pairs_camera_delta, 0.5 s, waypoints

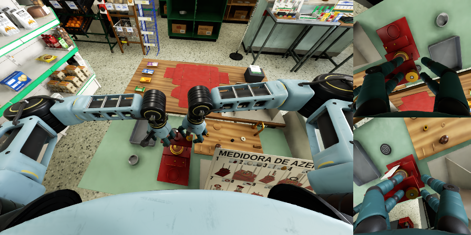R 65 76 518, 0 55 83, 86 42 -28, 34, tips 18 -25 131, 19 25 131, -19 26 131, -19 -25 131. L -63 89 510, 0 55 83, -86 -43 28, 34, tips 19 25 131, 19 -25 131, -19 -25 131, -19 25 131. Base. Camera 729, 0 -55 -84

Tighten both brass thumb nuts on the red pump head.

R: position x=+7 y=+6 z=-4 rotation rx=-0.1 ry=+18.2 rz=+27.8 grip=-28 thumb thumb_x=+0 thumb_y=+15 thumb_z=-3 index index_x=+0 index_y=-20 index_z=-5 middle middle_x=+0 middle_y=-20 middle_z=-5 ring ring_x=+0 ring_y=+19 ring_z=-5 | L: position x=-7 y=-6 z=+4 rotation rx=-0.1 ry=+18.1 rz=+27.5 grip=-34 thumb thumb_x=+0 thumb_y=-17 thumb_z=-5 index index_x=+0 index_y=+23 index_z=-7 middle middle_x=+0 middle_y=+24 middle_z=-7 ring ring_x=+0 ring_y=-23 ring_z=-7 | base forward=+0 left=+0 turn_left=+0.0
